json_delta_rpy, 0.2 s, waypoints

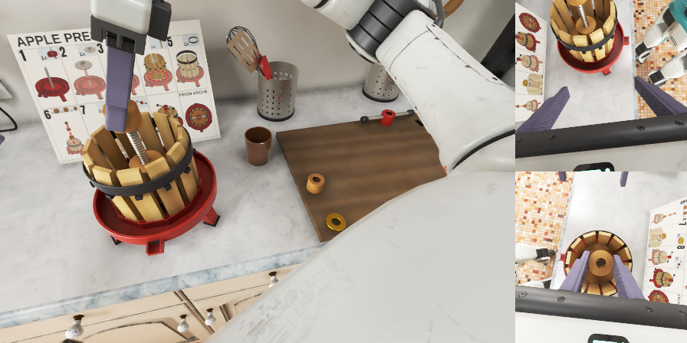R 496 -64 252, 16 40 -90, 93 -38 0, 45. L 530 130 219, -15 -48 -86, -96 29 0, 128. Base. Head -37 48. Camera 133 -47 454, 54 -40 -74, -60 -80 0

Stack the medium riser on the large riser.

{"right": {"position": {"x": 0.2, "y": -1.3, "z": -66.8}, "rotation": {"roll": -0.1, "pitch": 0.0, "yaw": -0.1}, "grip": 0.27}, "left": {"position": {"x": 0.3, "y": 0.5, "z": -0.1}, "rotation": {"roll": 0.1, "pitch": -0.3, "yaw": -0.4}}, "base": {"forward": 0.0, "left": -0.1, "turn_left": 0.0}}
